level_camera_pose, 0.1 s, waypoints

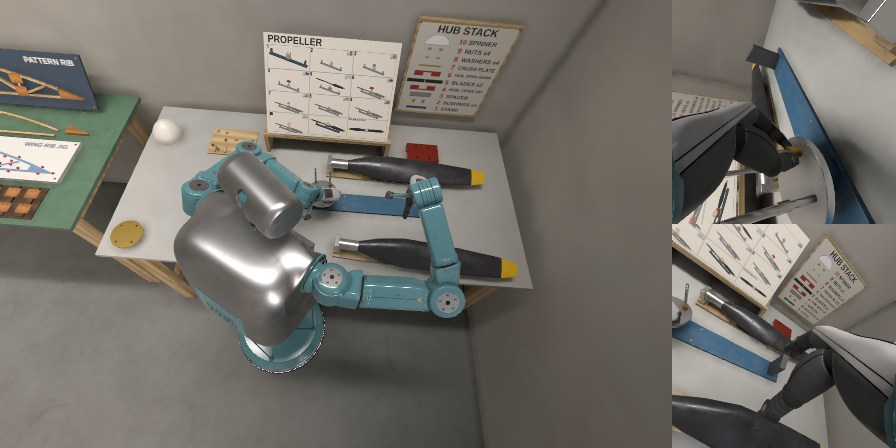R 270 844 545, 0 100 0, 32 0 95, 96, tips 15 -12 123, 21 106 124, 4 106 125. L 16 1104 716, -9 88 47, -98 0 -19, 3, tips 16 -34 124, 16 -58 125, 6 -46 62. Base. Camera 1199, 4 88 47, 100 -4 0
R568711386500600500532500595096t500500500i500500500m500500500 L504776429491588547402500481003t500500500i500500500m500500500 B500500500

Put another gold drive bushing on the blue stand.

R568711386499600500533500594096 L503776430491588547402500480000t501497499i500503499m500500501
